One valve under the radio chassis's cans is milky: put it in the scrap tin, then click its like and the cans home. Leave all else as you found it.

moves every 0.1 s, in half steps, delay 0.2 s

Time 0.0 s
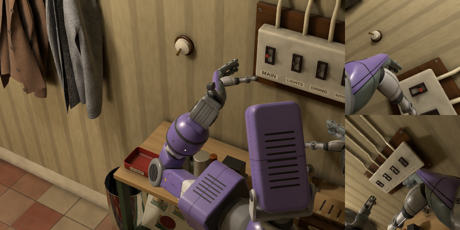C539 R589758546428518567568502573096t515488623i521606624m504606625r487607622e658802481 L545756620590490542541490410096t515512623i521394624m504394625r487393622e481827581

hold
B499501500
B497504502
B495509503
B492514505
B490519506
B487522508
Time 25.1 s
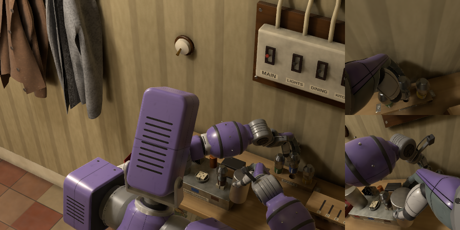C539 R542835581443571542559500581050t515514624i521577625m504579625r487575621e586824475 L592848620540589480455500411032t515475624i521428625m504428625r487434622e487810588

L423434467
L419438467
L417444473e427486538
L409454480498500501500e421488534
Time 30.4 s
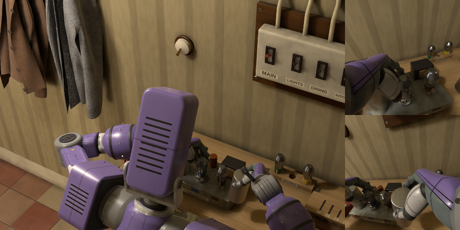C539 R542835581443571542559500581050t515514624i520577625m504579626r488575622e586824475 L511848612541589482452505412031t518474624i523428626m503428625r487434622e404816599

L500500500
L500494500e504490503
L500494500
hold
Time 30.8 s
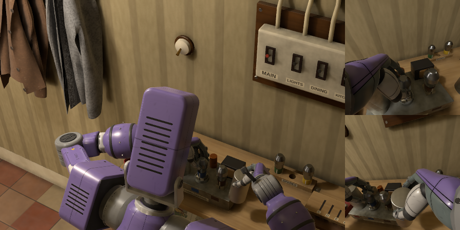C539 R542835581443571542559500581050t515514624i520577625m504579626r488575622e586824475 L510848613540590482452503412031t517474624i523428626m503428625r487434622e404815600

hold
R497490499t503545485i500474493m501485496r500494499 L500498500t502480494i498513497m501507498
R495476498t503547483i500473492m501484496r500493499 L500500500t501500500i500501500m500501500
R490454498t503548483i500472492 Lt500501500i500499500m500499500r500499500
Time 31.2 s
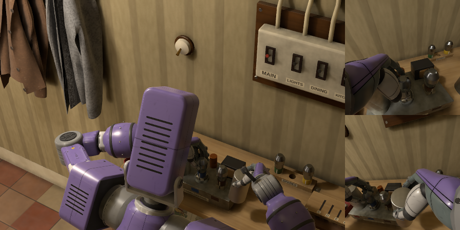C539 R542834581443571542559500581049t515514624i520577625m504579626r488575622e586823475 L511848613540590482452503412031t516474624i523428626m503428625r487434622e404815600

R484436499 L500498500t500501500i501499500m500498500r500498500
R476420505 L500488500t500501500i500498500m500498500r500497500
R466416516499498498500 L500474500t500502500i500497500m500497500r500496500
R451436541497498495500 L500450500t500510500i499492500m500492500r500488500
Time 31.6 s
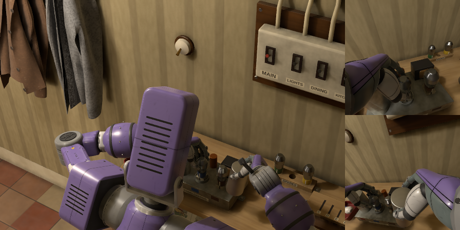C539 R538819582443571542559500581049t515514624i521577625m504579626r488574622e587819481 L511846613540590482452503412037t516477624i523425626m503425626r487432622e404815600

R438464566497500493500 L496430502499498498500t499512500i499492500m500491500r500487500
R433486580497500493500 L475420514497494493500t499509500i499496500m501495500
R432496582498500492500 L448426526492488488500m501500500
R432502580498500492500 L424452535489480481500i499501499
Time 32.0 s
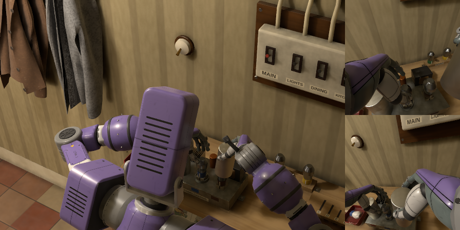C539 R527812594446574540559499581049t515514624i521577625m504579626r488574622e583813504 L509833614543589482454504411055t516487624i522418626m503417626r487419622e403810600

R435504579498502492500 L410476544487476477500
R445512567498502492500 L414490542490478478500
R458522553499500494500 L425494537491480480500
R480528527 L449496524493486485500
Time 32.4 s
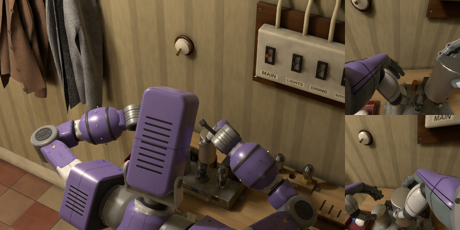C539 R513813610451578538559497581049t515514624i521577625m504579626r488574622e571810523 L492825623558580483470502405054t515488624i521419625m504419626r487418622e383800589

R495526509 L468498517496492491500
R501514502 L486500509
L495500503
R500500500
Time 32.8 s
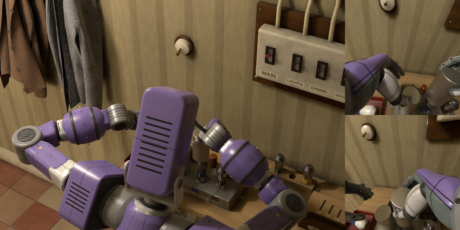C539 R510818614451579538559497581049t515514624i521577625m504579626r488574622e569812526 L484825627565574484476501403054t515488624i521419625m504419626r487418622e376795582

hold
R502502499
R503510501496500497500
R501520502496500495500
R498532501496500495500
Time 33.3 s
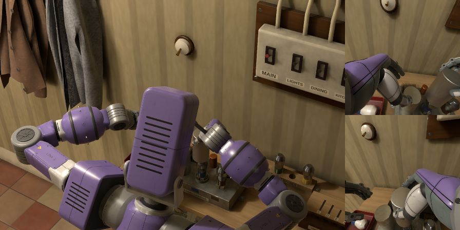C539 R511819614452579538559497581049t515514624i521577625m504579626r488574622e569812526 L484825627565574484476501403054t515488624i521419625m504419626r487418622e376794582

R500546500496500497500
R500560500
R500572500499500498500
R500568500
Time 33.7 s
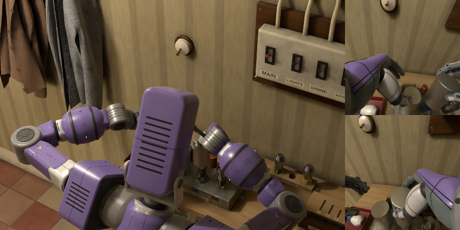C539 R511826614454581536558497581049t515514624i521577625m504579626r488574622e568816525 L484825627565574484476501403054t515488624i521419625m504419626r487418622e376794582

R499560498
R499544498
R500528500
R500522500
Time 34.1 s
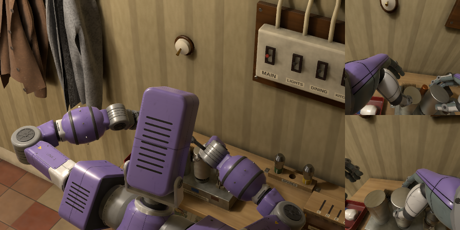C539 R510840614454582536558497581049t515514624i521577625m504579626r488574622e568823522 L484825627565574484476501403054t515488624i521419625m504419626r487418622e376794582

R500522500
R500520500
R500528500
R500532500
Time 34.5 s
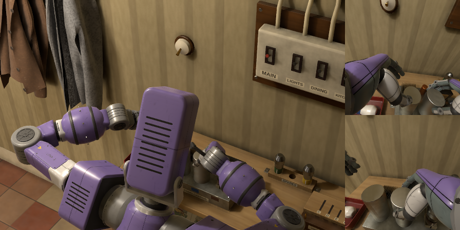C539 R510844614454581537558496581049t516514624i522577625m504579626r488574622e568824521 L484824626565574485476501403054t515488624i521419625m504419626r487418622e376794582

R500536500t503548483i498473493m500486496r500492498
R499536503
hold
R500520500
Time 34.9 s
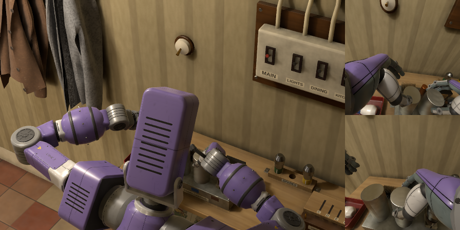C539 R511844614454580538558495581049t518514624i522576625m505578625r488573622e568825520 L484824626565574485476501403054t515488624i521419625m504419626r487418622e376794582

R500506500
R500500500
R500496500
R500496500
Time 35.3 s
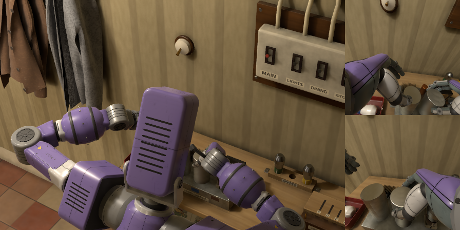C539 R510844614454581536558496581049t518514624i522576625m504578625r487573621e568824521 L484825627565574484476500403054t515488624i521419625m504419626r487418622e376795582

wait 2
R500500500t501526495i499486498m500493499r500497499
R500502500t501500500i500500501m500499500r500499500
Rt500499500i500501500m500501500r500501500
R500500500t500499500i500501500m500502500r500502500
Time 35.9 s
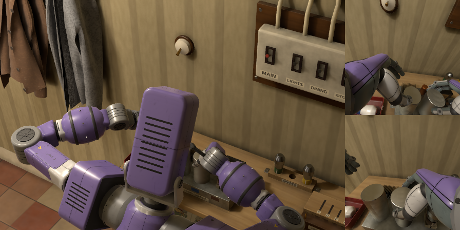C539 R510844614455581536558496581050t517513625i521577625m504579625r487573622e568824521 L484824627565574485476501403054t515488624i521419625m504419626r487418622e376794582

R500490500t500499500i500502500m500502500r500503500
R500478500t500498500i500502500m500503500r500503500
R502458499t499492499i500508500m500508500r500511500
R505442496t498489499i500513499m500513500r501515500
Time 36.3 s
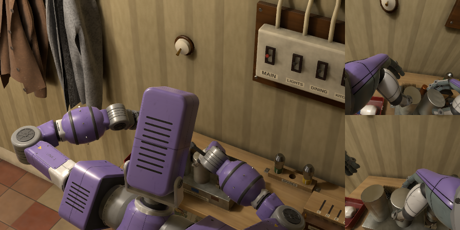C539 R511842614454581536559497581056t517510625i521580626m504581625r487576622e568823522 L484825627565574484476501403054t515488624i521419625m504419626r487418622e376794582

R524434480t498490500i500513500m500513501r501515500
R543438460t499495500i500507500m500507500
R561452445t499500500m500501500
R567466440m500498500
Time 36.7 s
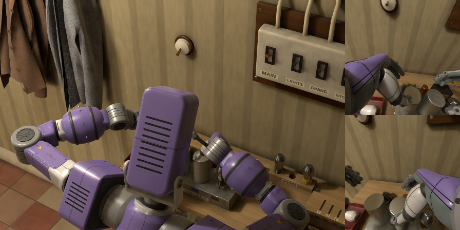C539 R515829610454581536559497581081t515499624i521593625m504595626r488592622e572816520 L484825627565574484476500403054t515488624i521419625m504419626r487418622e376794582

R563478446t500501500e540496435
R552482456m500499500
R536486468
R522492481
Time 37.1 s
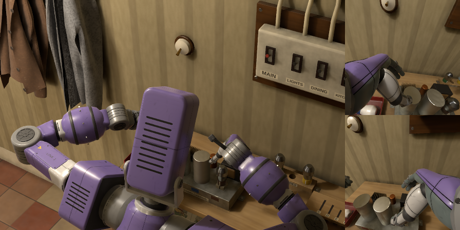C539 R528823598454581536559497581078t515500624i521593626m504593626r488593622e581814506 L484824627565574484476501403054t515488624i521419625m504419626r487418622e376794582

R509496491
hold
R500500500
hold
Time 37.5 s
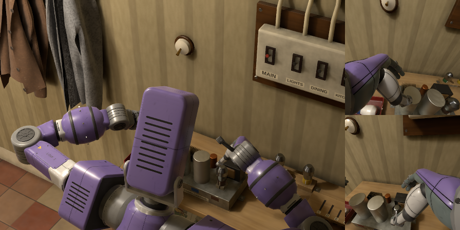C539 R531822595454581536558497581078t515500624i521593626m504593625r488593622e583813503 L484825627565574484476500403054t515488624i521419625m504419626r487418622e376794582

hold
hold
hold
hold
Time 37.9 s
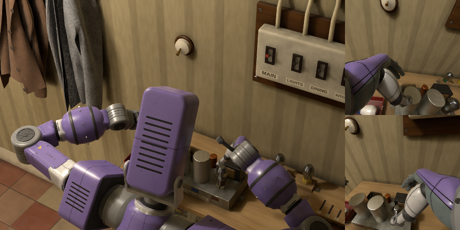C539 R531822595454581536558497581078t515500624i521593626m504593625r488593622e583813503 L484825627565574484476501403054t515488624i521419625m504419626r487418622e376794582

hold
hold
hold
hold
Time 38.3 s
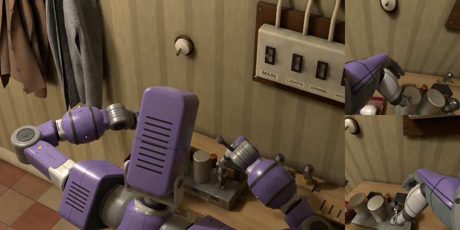C539 R531822595454581536558497581078t515500624i521593626m504593625r488593622e583813503 L484825627565574484476501403054t515488624i521419625m504419626r487418622e376794582

done
